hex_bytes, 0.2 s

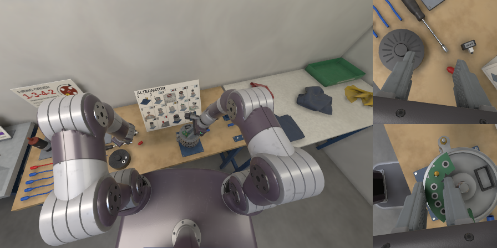R 23 692 365, -45 89 -3, -6 0 100, 25. L -344 660 322, -47 84 28, 51 1 86, 52. Base. Head 0 58. Camera 881, 0 85 53, 100 0 0

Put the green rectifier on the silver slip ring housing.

7B87FB88C800800800FDA800800800800800800716800800800800800
